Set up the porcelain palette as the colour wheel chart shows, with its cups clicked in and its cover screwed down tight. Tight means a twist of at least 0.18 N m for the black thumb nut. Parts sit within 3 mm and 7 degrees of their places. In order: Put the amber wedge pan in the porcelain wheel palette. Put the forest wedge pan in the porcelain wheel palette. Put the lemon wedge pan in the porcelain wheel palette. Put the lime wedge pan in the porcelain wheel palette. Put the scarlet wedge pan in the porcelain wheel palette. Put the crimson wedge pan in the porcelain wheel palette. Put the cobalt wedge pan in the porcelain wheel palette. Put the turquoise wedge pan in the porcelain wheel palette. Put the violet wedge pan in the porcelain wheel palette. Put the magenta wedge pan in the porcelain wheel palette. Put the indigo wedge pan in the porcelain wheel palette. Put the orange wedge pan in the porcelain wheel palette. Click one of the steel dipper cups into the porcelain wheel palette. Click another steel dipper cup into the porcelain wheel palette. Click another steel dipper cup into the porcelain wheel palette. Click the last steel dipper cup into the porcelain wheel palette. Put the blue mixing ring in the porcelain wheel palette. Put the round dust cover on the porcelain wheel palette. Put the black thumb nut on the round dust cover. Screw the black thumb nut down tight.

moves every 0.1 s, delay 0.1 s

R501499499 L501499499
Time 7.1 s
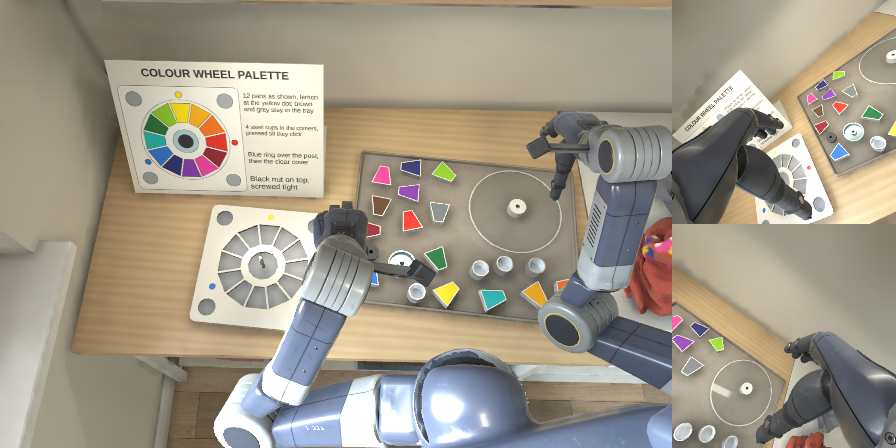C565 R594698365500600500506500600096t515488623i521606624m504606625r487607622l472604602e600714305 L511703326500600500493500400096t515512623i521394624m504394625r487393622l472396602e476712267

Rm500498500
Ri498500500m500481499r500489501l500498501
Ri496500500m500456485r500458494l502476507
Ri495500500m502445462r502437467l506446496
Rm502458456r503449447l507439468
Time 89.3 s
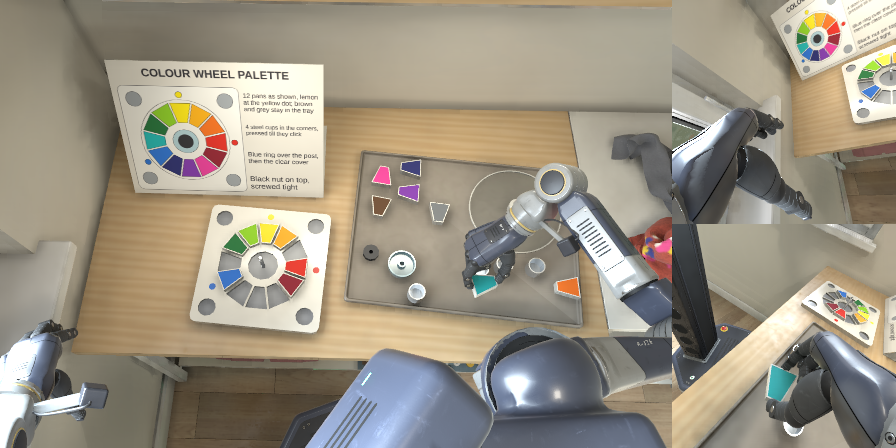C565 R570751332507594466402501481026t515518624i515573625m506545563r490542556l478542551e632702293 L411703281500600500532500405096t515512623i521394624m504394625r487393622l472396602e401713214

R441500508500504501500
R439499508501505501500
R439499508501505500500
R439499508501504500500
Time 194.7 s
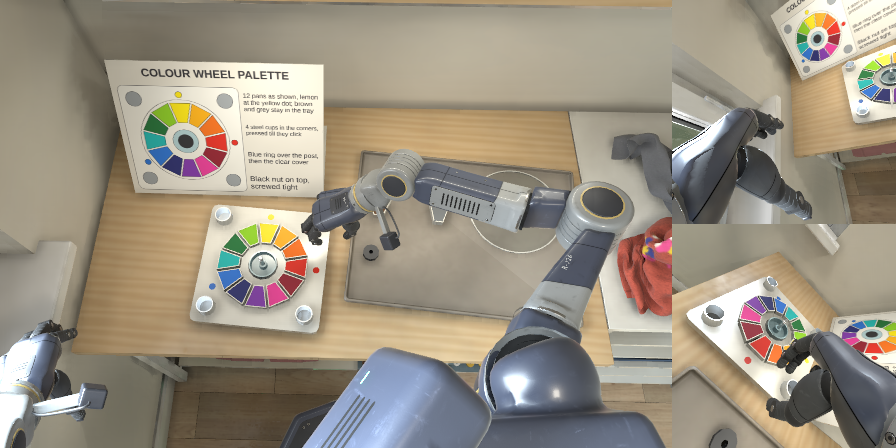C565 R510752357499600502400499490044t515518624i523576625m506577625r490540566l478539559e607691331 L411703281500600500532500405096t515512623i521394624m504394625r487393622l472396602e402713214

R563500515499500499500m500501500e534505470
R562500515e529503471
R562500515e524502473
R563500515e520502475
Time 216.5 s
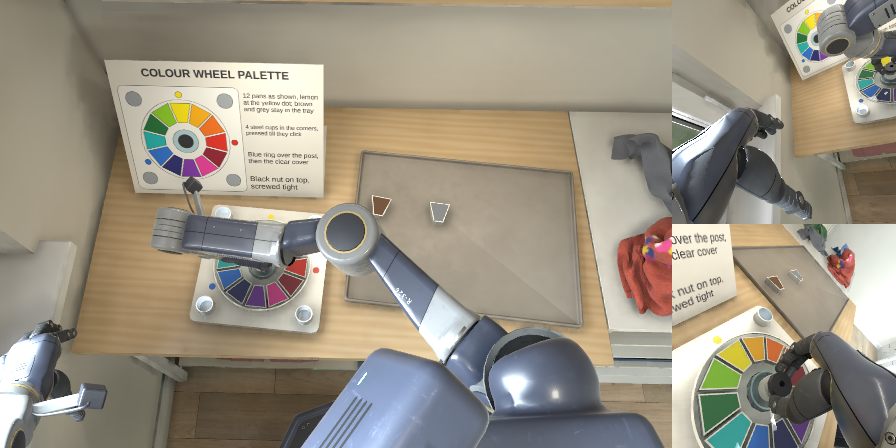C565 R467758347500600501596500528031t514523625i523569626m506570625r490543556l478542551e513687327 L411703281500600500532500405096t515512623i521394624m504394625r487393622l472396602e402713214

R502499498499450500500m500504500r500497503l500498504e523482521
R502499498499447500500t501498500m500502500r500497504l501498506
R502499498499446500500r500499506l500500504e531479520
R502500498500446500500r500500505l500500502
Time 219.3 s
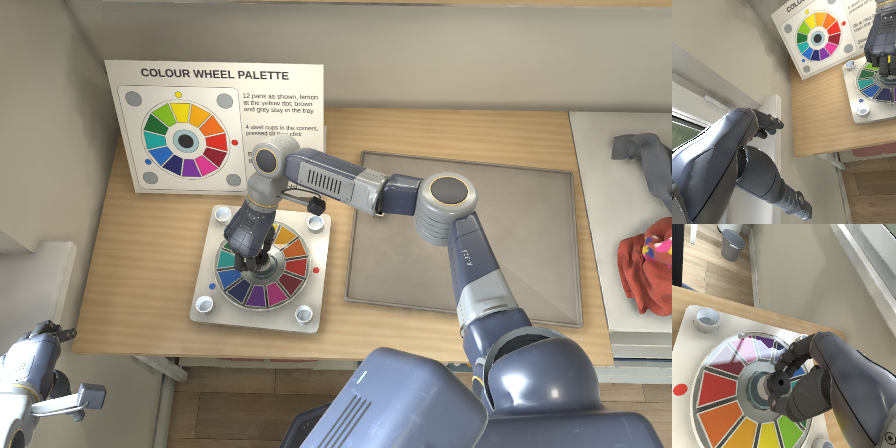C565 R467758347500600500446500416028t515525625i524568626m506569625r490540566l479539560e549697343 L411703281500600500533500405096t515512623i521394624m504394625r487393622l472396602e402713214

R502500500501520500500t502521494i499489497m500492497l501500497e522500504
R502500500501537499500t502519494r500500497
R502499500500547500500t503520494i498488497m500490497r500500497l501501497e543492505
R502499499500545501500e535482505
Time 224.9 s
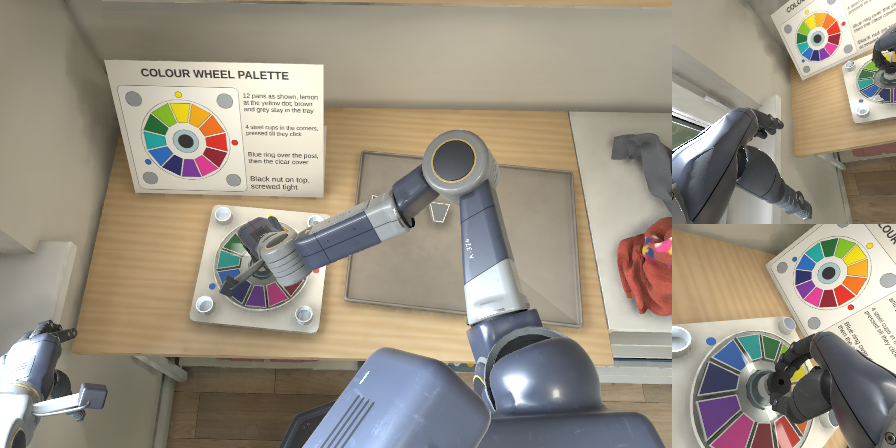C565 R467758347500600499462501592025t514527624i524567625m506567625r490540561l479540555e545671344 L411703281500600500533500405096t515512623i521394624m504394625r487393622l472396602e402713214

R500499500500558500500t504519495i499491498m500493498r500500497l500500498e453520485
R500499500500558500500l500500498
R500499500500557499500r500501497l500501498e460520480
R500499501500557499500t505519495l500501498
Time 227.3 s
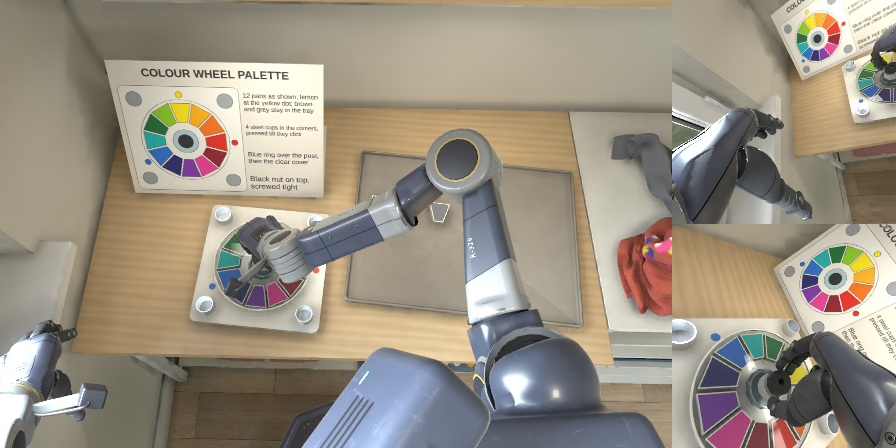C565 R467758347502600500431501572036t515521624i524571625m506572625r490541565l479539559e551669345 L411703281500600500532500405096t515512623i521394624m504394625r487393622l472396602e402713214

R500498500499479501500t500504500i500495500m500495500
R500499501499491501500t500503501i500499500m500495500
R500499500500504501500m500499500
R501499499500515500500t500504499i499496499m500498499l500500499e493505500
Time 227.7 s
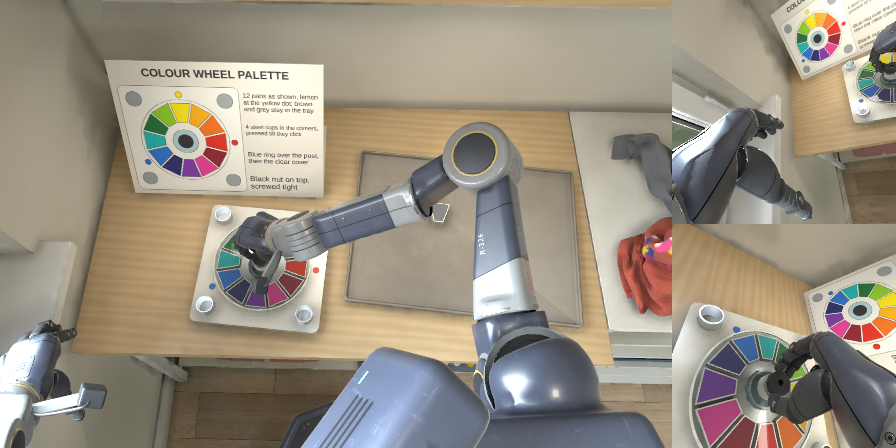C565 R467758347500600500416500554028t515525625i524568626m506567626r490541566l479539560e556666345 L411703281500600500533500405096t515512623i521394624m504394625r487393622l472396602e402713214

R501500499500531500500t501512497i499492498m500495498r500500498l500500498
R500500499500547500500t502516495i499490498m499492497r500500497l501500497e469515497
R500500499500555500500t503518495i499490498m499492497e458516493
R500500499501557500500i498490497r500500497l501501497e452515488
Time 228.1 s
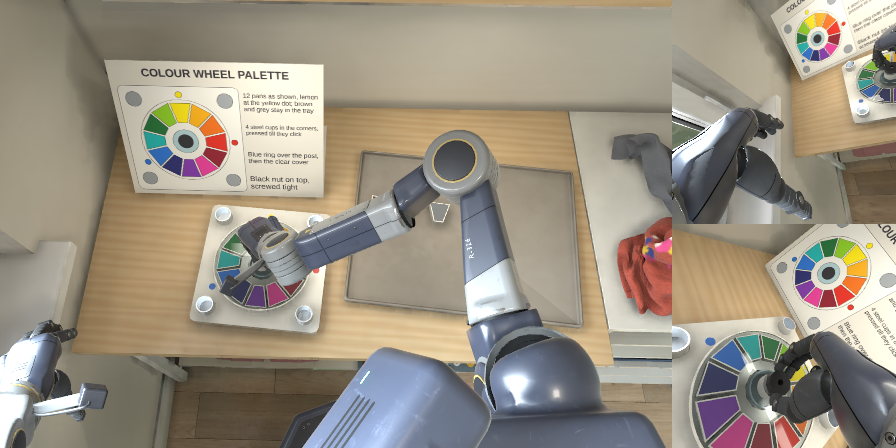C565 R467758347500600499452501588025t514526624i524566625m506566625r490541564l479539557e550670345 L411703281500600500533500405096t515512623i521394624m504394625r487393622l472396602e402713214

R500500499501558500500r500500497
R500500500500558500500t505518495l500500498e455520482
R500500500500557500500r500500497l500500498
R500500500500557499500
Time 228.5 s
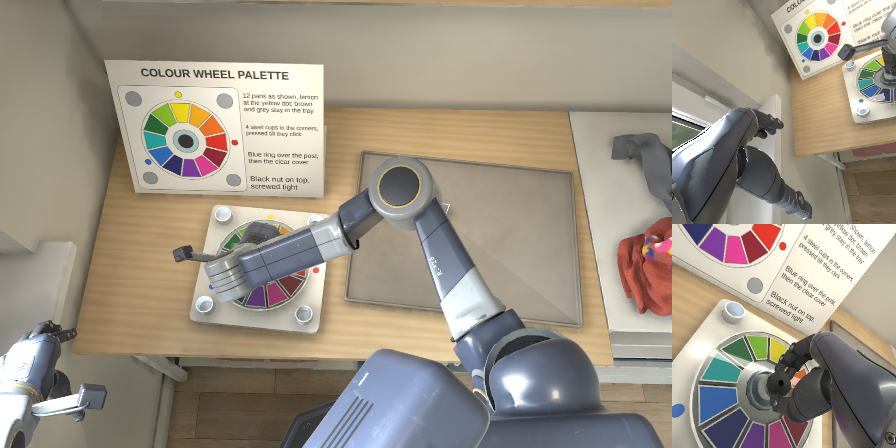C565 R467758347499600500545501590025t513526624i523566625m505565624r490540560l479539554e527680337 L411703281500600500532500405096t515512623i521394624m504394625r487393622l472396602e401713214

R500500500500557500500r500501497l500501498e464520476
R500500500500556500500
R500500500500548500500
R501500501500536500500t505515496i499492498m500494498l500501499
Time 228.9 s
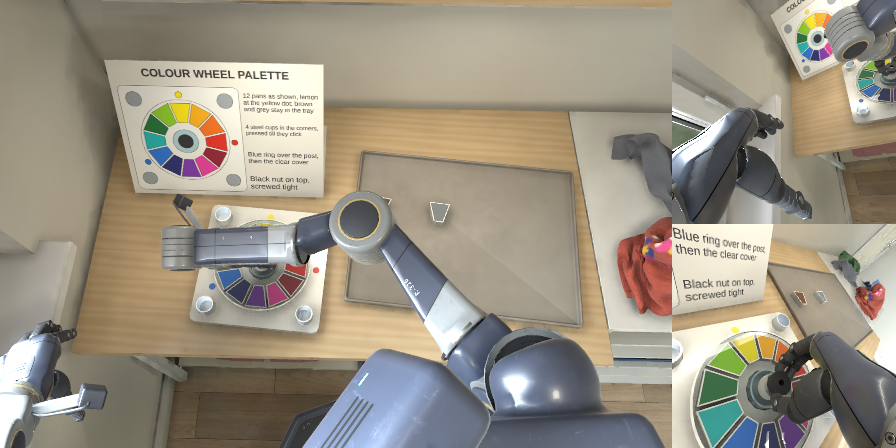C565 R467758347500600500593500538024t513527624i523567625m505566625r490541558l479540553e517686330 L411703281500600500532500405096t515512623i521394624m504394625r487393622l472396602e402713214

R501500501500522500500t502506498i500496499m500497499
R501500501500511500500t500499500i500501500m500501500l500500501
Rt500498500i500502500m500502500r500500501l500499501
Rt501497500i500503500m500503500
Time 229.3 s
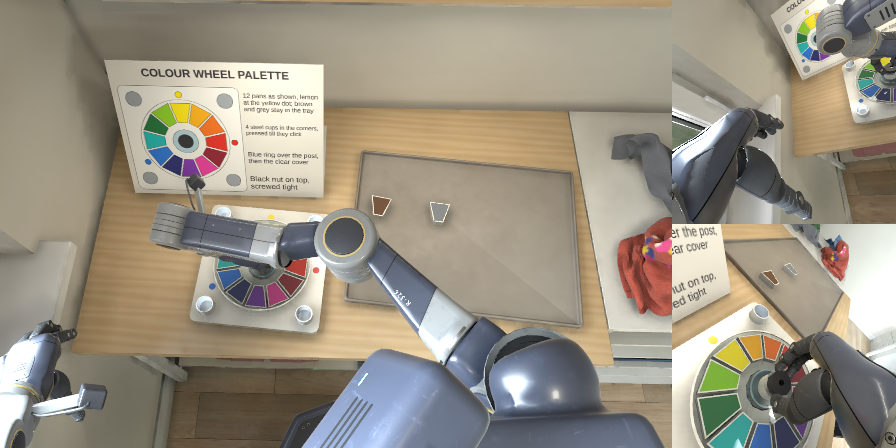C565 R467758347500600500599500511028t512525624i524568625m505567625r490541558l478541553e511690324 L411703281500600500533500405096t515512623i521394624m504394625r487393622l472396602e402713214

Rt501496500i500504500m500504500
hold
Rl501500501
R501499498500494500500t501499500i500501500m500502500r500500503l501499503
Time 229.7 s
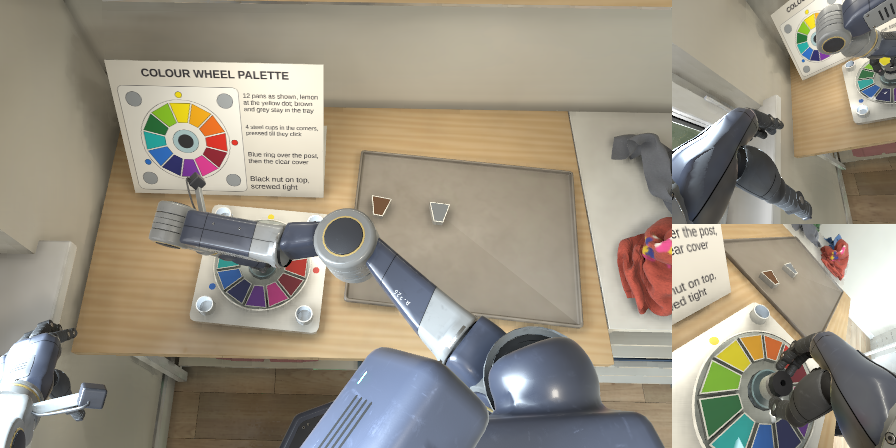C565 R467759347500600500599500510035t513521624i524572625m505571625r490541558l478540553e511690324 L411703281500600500532500405096t515512623i521394624m504394625r487393622l472396602e402713214

R501499499500486501500i500501500m501502500r500500504l500499504
R501498500501472501500t502499500r500499503e515489515
R501499500501457500500r499500502l500500503
R502499499500450500500r499500502e524483521
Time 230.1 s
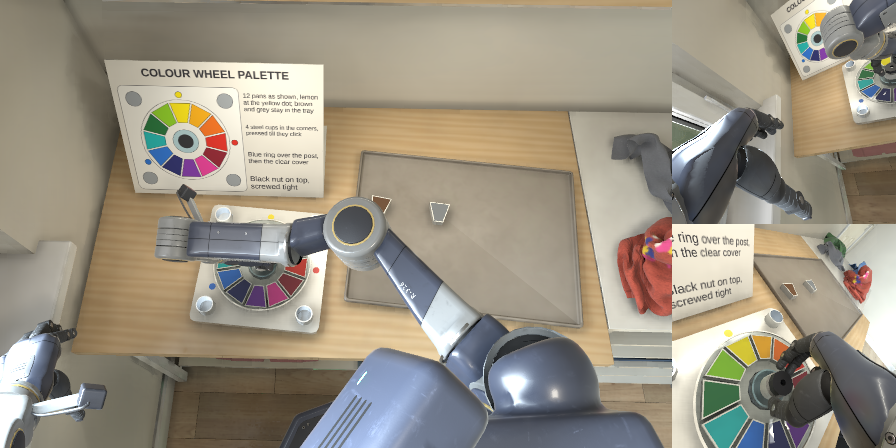C565 R466758347499600500591500541037t514521624i524573625m506573625r491541562l478539557e514688328 L411703281500600500532500405096t515512623i521394624m504394625r487393622l472396602e402713214

R502499499500449500500r500500502
R502499499500449500500r500500502l500500502e529480520
R501499498500449500500r500500502
R501499498500449500500e536481517
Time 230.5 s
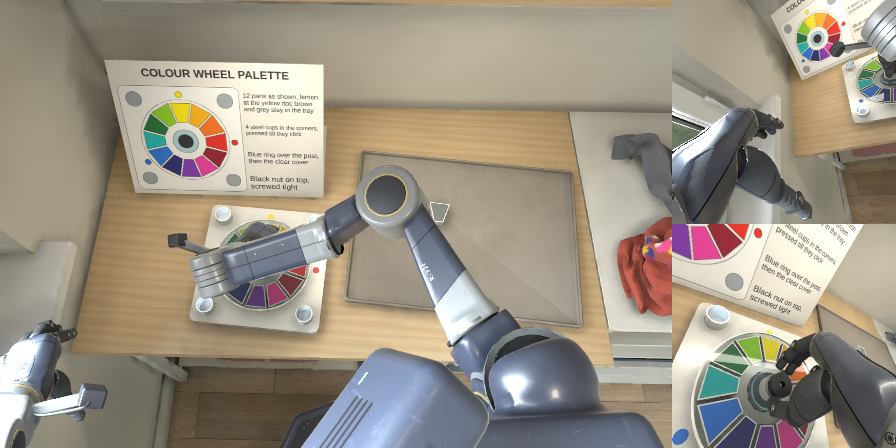C565 R467758347500600500527500596038t515520624i524573625m506573625r490541565l478539560e530678339 L411703281500600500532500405096t515512623i521394624m504394625r487393622l472396602e401713214

R501499499500449500500
R502499499500449500500l501500500e540484513
R502499499499449500500
R502499499499450500500e541488508
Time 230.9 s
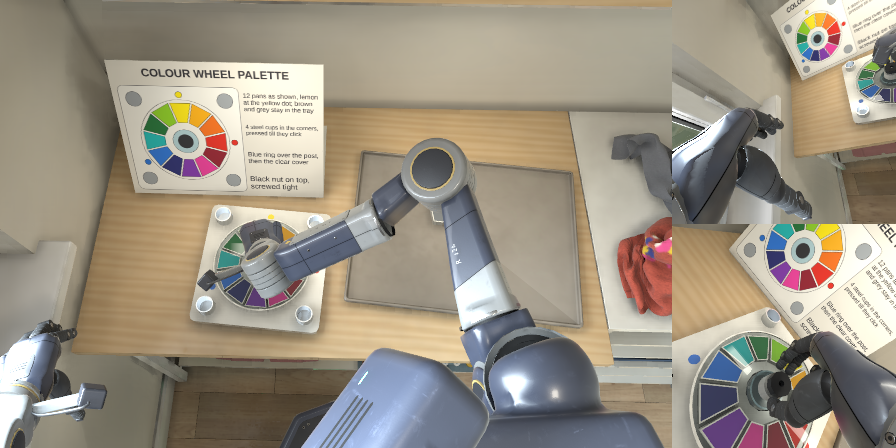C565 R467758347501600500452501588038t515520624i524573625m506573625r490541565l479539560e547671344 L411703281500600500532500405096t515512623i521394624m504394625r487393622l472396602e401713214

R501500500499451501500r500499501e533486504
R500499500500460501500
R500498501500472501500e505481497
R501499500499479501500
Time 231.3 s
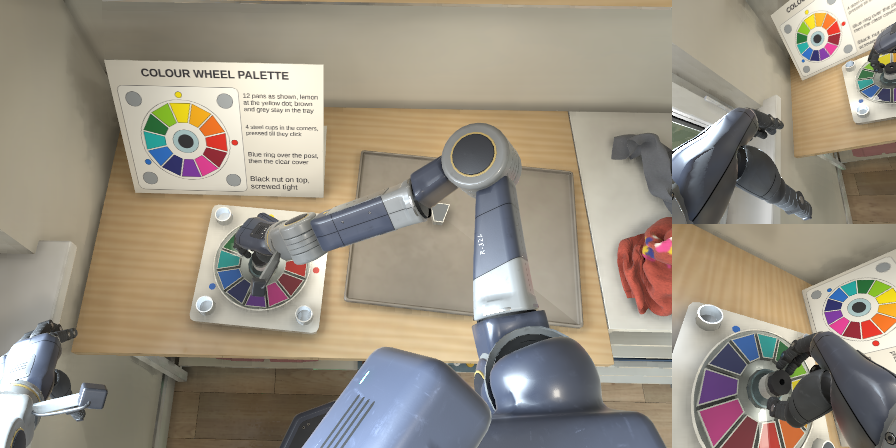C565 R467759347501600500411501546038t515520624i524573625m506573625r490540566l479539560e556664345 L411703281500600500532500405096t515512623i521394624m504394625r487393622l472396602e402713214

R500498501499481501500e499487497
R501499501500481501500
R501499501501480501500e517523506
R501500500500478500500e527547509
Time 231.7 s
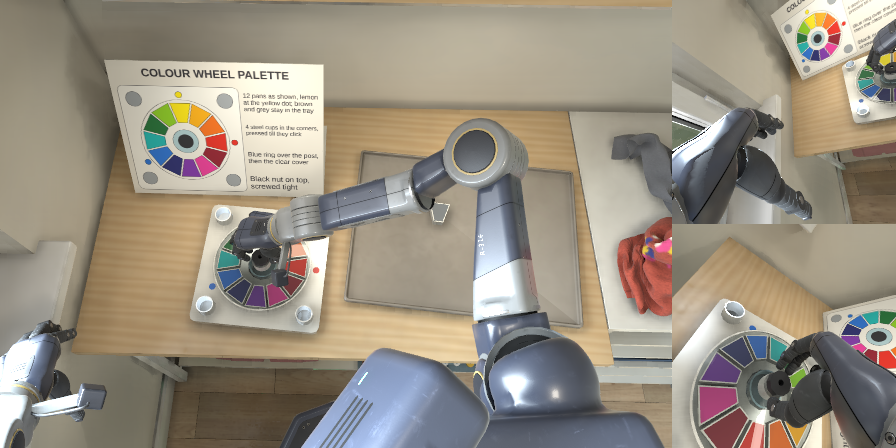C565 R467758347501600500402500518038t515520624i524573625m506573625r490540566l479539560e559665345 L411703281500600500533500405096t515512623i521394624m504394625r487393622l472396602e402713214

R501500500500477500500e525555506
R501499499500477500500e516552501
R501499499500475500500e509550497
R501499500501468501500e498553493
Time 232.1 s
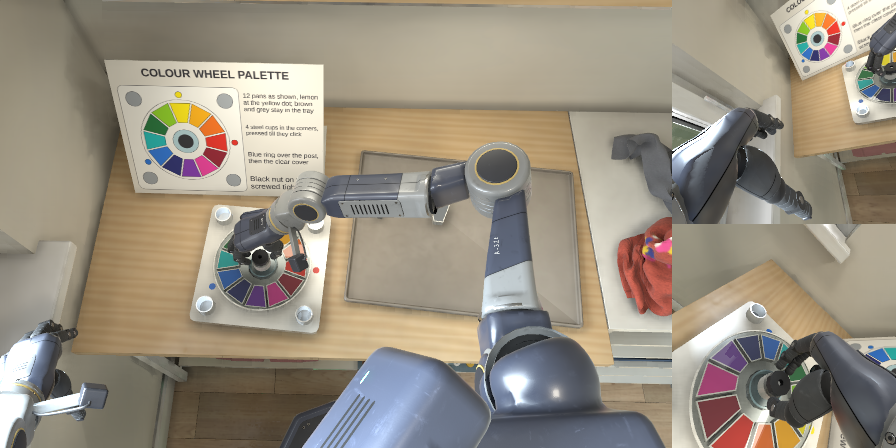C565 R467758347501600500401501483038t515520624i524573625m506573625r490540566l479539560e566687346 L411703281500600500532500405096t515512623i521394624m504394625r487393622l472396602e401713214

R501500500500461500500e481543492
R502500499500462500500t500504500i500495500m500496500
R501499499500468500500
R501499499501478500500i500495500m500496500
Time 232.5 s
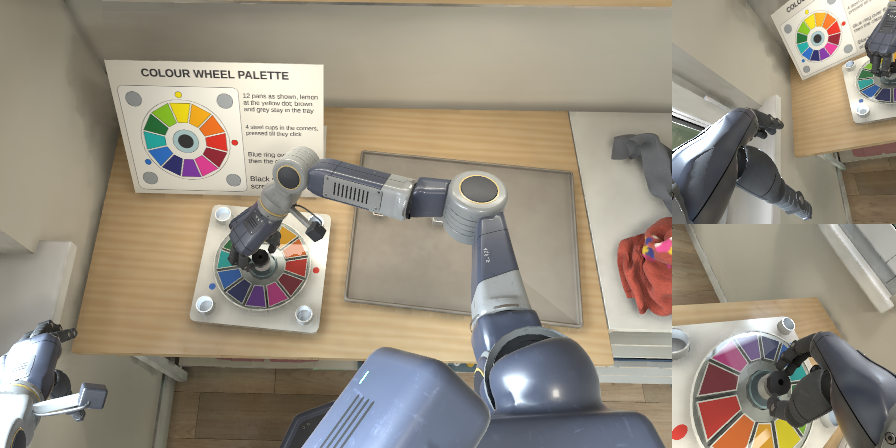C565 R467758347500600500420500440034t515522624i524570625m506571625r490540566l479539560e560699344 L411703281500600500532500405096t515512623i521394624m504394625r487393622l472396602e402713214

R501500499501489500500t500503500i500495500m500496500
R501499500500501500500t500499501m500496501
R501499500500511500500t500503500i500498500m500499500r500500499
R502500500501524500500t501511498i499495498m500497498r500500497l500500498e523499502
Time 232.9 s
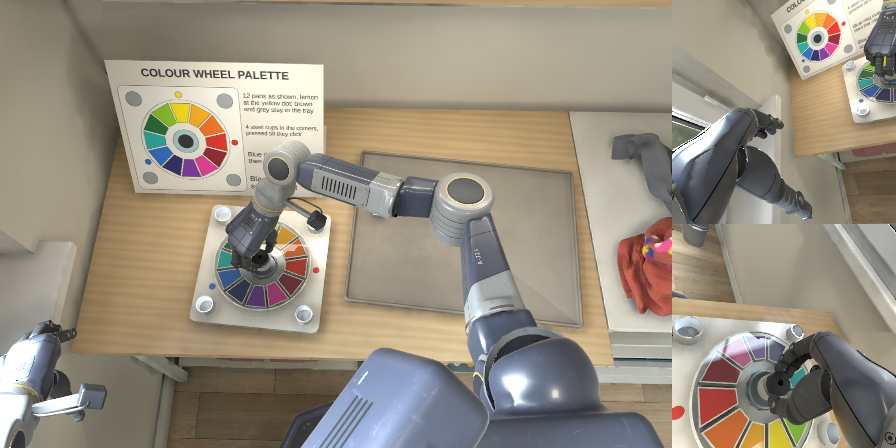C565 R467758347500600500425500434029t515523624i524567626m506567626r490540566l479539560e557699343 L411703281500600500532500405096t515512623i521394624m504394625r487393622l472396602e401713214

R502500500501537500500t502519495i498492497m500494496
R502500500500542500500i498491497m500492497r500500497l501500497e529488503
R501499500500539500500t502518495i498489497m499490497r500500497
R501499500500535500500r500500497l501501497
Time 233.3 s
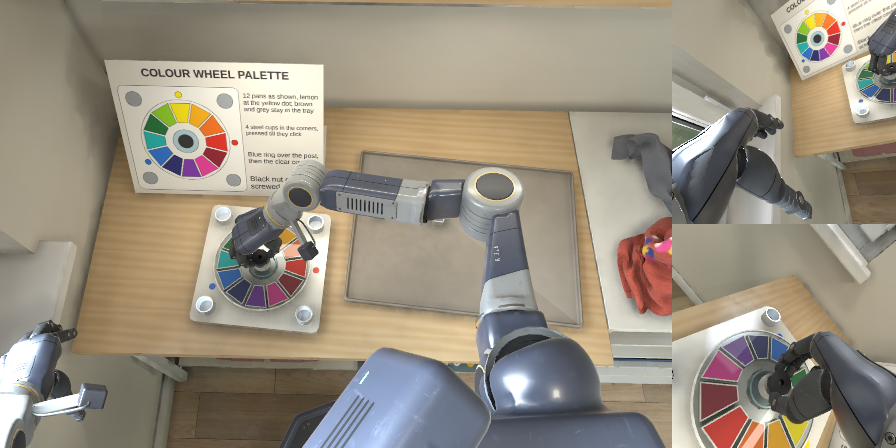C565 R467758347501600500401501484025t515527624i524567625m506567625r490540563l479539557e568695345 L411703281500600500532500405096t515512623i521394624m504394625r487393622l472396602e402713214

R501500500500533501500t501517495r500500497
R501500500500532501500m500491497r500500497l500500498e500489502
R501500500500532500500t501518495r500501497l500500498
R501500499500533500500
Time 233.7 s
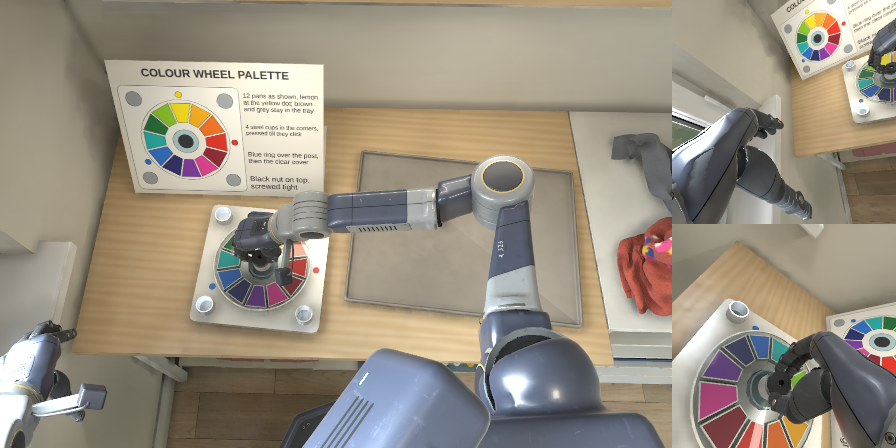C565 R467758347501600500405501532025t515526624i524566625m506567625r490540559l479540554e568690346 L411703281500600500533500405096t515512623i521394624m504394625r487393622l472396602e402713214

R501500499500538500500r500501498l500501498
R501500500500544500500e475513498
R501500500500549500500
R501500500500551500500r500501499l500501499e456513493
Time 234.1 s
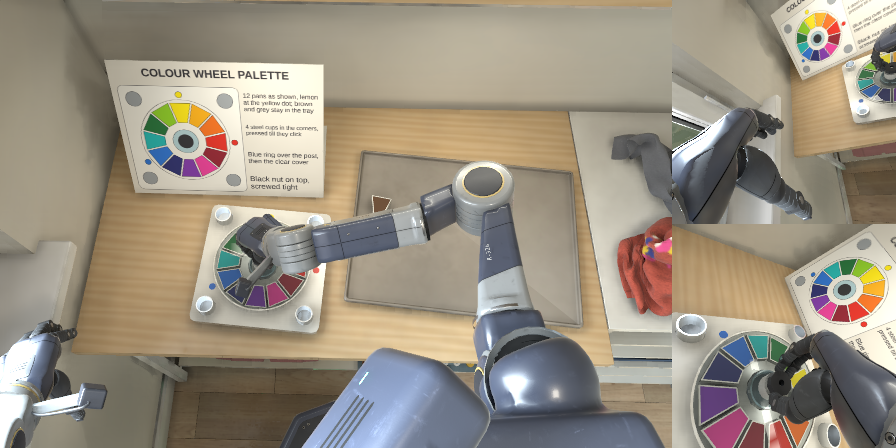C565 R467758347500600499442501582025t515526624i524566625m506566625r490541557l478541552e559695345 L411703281500600500532500405096t515512623i521394624m504394625r487393622l472396602e401713214

R500500500500552500500
R500500500501553500500e450511486
R501500500500553499500i499491498r499501499
R501500500500553499500e453509479
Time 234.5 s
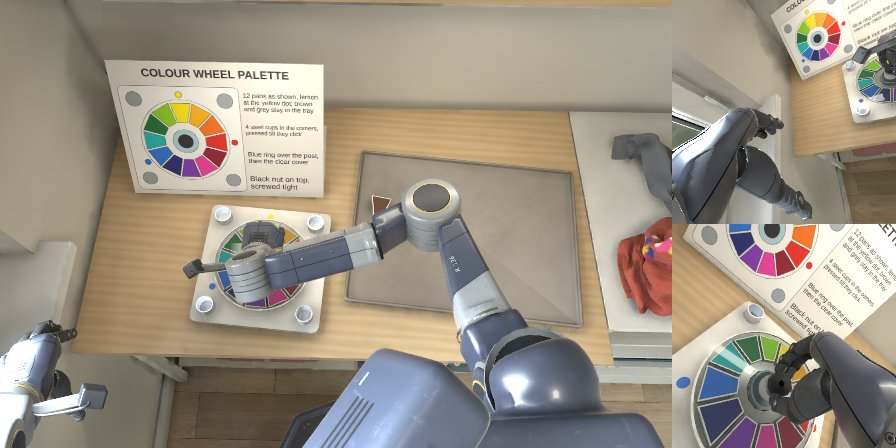C565 R467758347499600500517500599025t514526624i524565625m506566625r490542556l478541551e538700339 L411703281500600500533500405096t515512623i521394624m504394625r487393622l472396602e401713214

R501500500500553500500
R501500500500553500500
R501500500500553500500e462498476
R501500499499552500500e463485479
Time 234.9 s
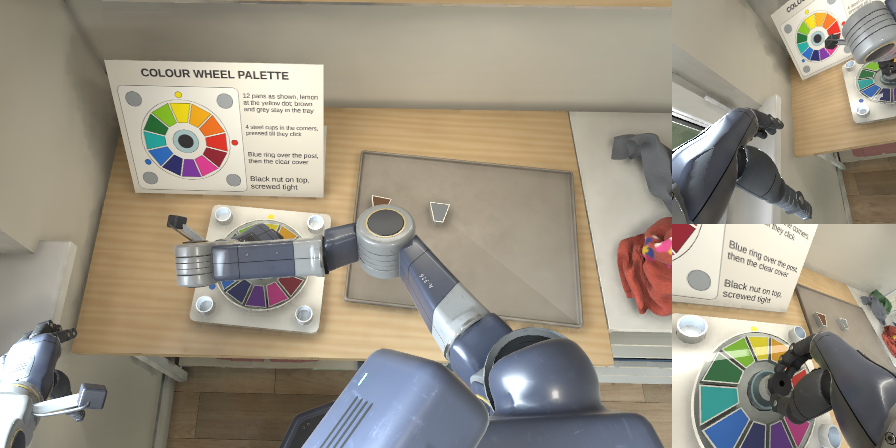C565 R467758347500600500582500557025t513526624i524565625m506566625r490542556l478542551e521702329 L411703281500600500533500405096t515512623i521394624m504394625r487393622l472396602e401713214

R500500499500545500500t504519494r500501500e469483480
R500500499500535500500t504518495m500492497e476486482
R501500499500522501500t502508498i499496499m500496499
R501500500500511501500t499499500i500499500m500499500r500499500
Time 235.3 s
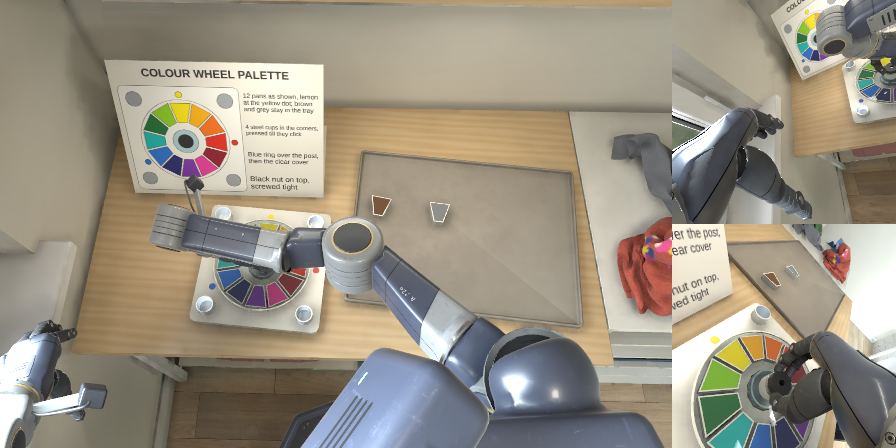C565 R467759347500600500600500507025t514526624i524566625m506567625r490543556l478542551e511697323 L411703281500600500532500405096t515512623i521394624m504394625r487393622l472396602e401713214

Rt499498500i500501500m500501500
Rt500497500i500502500m500502500
Rt500496500i500504500m500503500
Ri500504500m500504500
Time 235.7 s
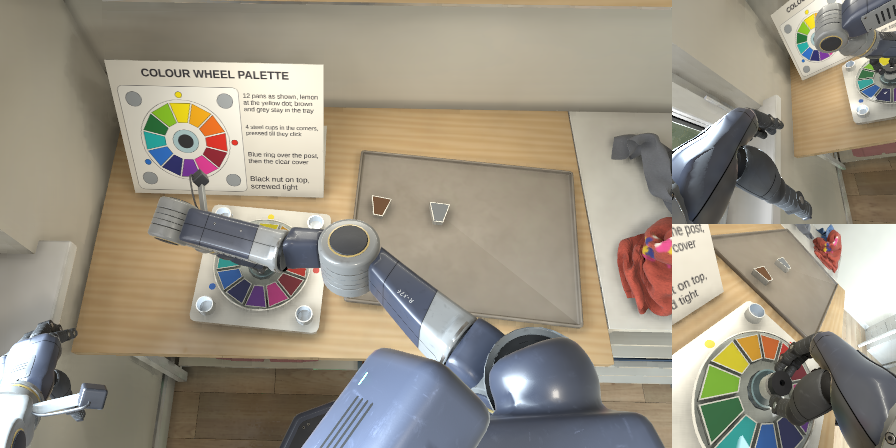C565 R467759347500600500600500503030t513523624i524568626m506569625r490542556l478542551e511697322 L411703281500600500532500405096t515512623i521394624m504394625r487393622l472396602e401713214

hold
R502499499500497500500t501499500i500503500r500499502l500499501
R502499499500490500500r500498503l500499504
R502499499500478500500r500499506l500499503
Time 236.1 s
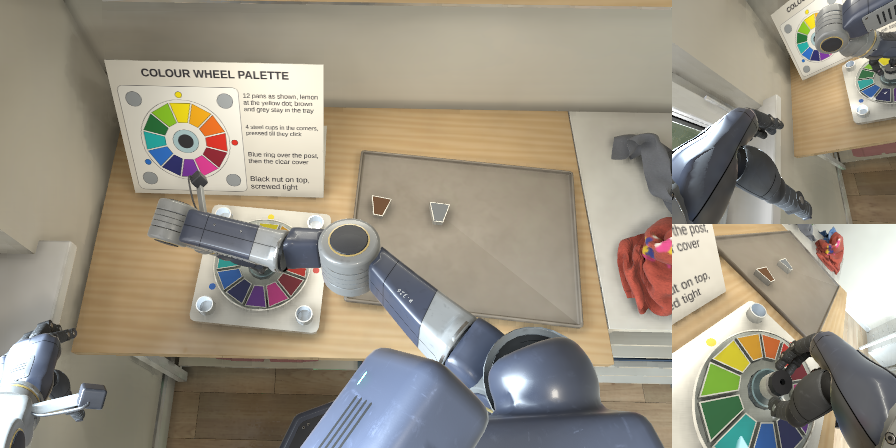C565 R467759347500600500599500510037t514521624i524573626m506573625r490541558l478541553e512697323 L411703281500600500533500405096t515512623i521394624m504394625r487393622l472396602e401713214

R501499499500462500500t501500501r500500504l501498503e521500519
R501499499500452500500r500500503l501499504
R502499499500449500500r500500502l501499504
R502499498500449500500r500500502l500500503e533492523
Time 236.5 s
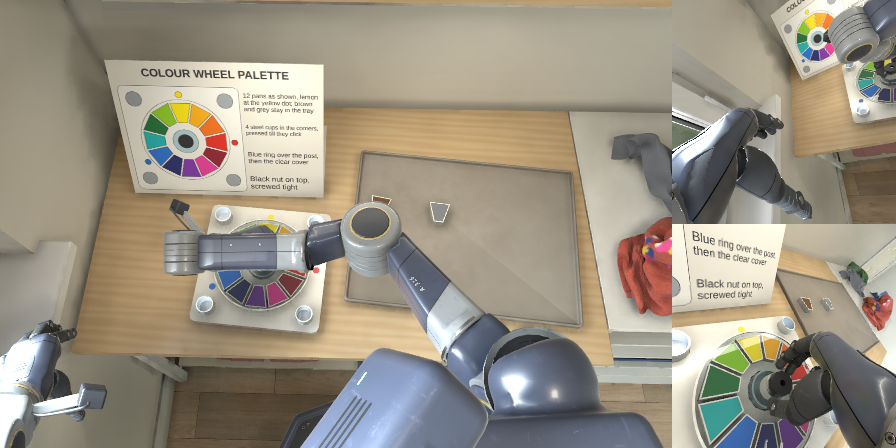C565 R467759347500600500572500569037t515521625i524573626m506573625r490540563l479539558e523697332 L411703281500600500532500405096t515512623i521394624m504394625r487393622l472396602e401713214

R501499498500449500500r500500502
R501499499500448500500r500500502l500500501e537487521
R501499499499448500500r500500502
R502499499499449500500e545487517
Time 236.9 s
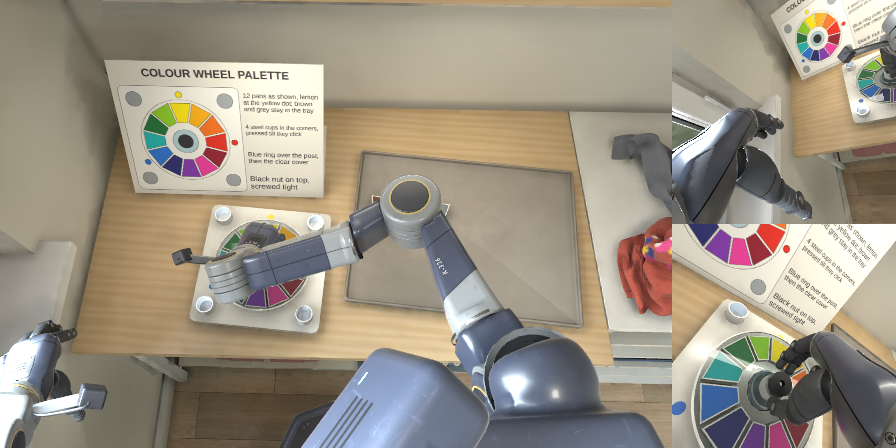C565 R467759347500600500512500599037t515521625i524573626m506573625r490540565l478539559e535693340 L411703281500600500532500405096t515512623i521394624m504394625r487393622l472396602e402713214

R502499499500449501500e547485514
R501499499500449501500
R501499499499448500500e542488506
R501499500499452500500e532478504
